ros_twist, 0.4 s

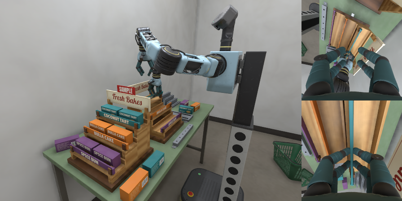R 482 115 223, 15 -8 -99, 99 -1 15, 0, tips 19 -8 130, 19 8 130, -19 8 130, -19 -8 131. L 443 280 408, 9 -22 -97, 93 38 0, 28, tips 19 22 131, 19 -22 131, -19 -22 131, -19 22 131. Base. Camera -95 1050 532, 52 -80 -31, -84 -55 0

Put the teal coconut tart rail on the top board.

right_twist: {linear: {x: 0.011, y: 0.001, z: -0.017}, angular: {x: 0.00, y: 0.25, z: 0.00}}
right_gripper: {position: 0.000}
right_thumb: {thumb_x: 0.000, thumb_y: 0.000, thumb_z: 0.000}
right_index: {index_x: 0.000, index_y: 0.000, index_z: 0.000}
right_middle: {middle_x: 0.000, middle_y: 0.000, middle_z: 0.000}
right_ring: {ring_x: 0.000, ring_y: 0.000, ring_z: 0.000}
left_twist: {linear: {x: 0.000, y: 0.000, z: 0.000}, angular: {x: 0.00, y: 0.00, z: 0.00}}
left_gripper: {position: 0.027}
left_thumb: {thumb_x: 0.000, thumb_y: 0.000, thumb_z: 0.000}
left_index: {index_x: 0.000, index_y: 0.000, index_z: 0.000}
left_middle: {middle_x: 0.000, middle_y: 0.000, middle_z: 0.000}
left_ring: {ring_x: 0.000, ring_y: 0.000, ring_z: 0.000}
cmd_vel: {linear: {x: 0.000, y: 0.000}, angular: {z: 0.000}}
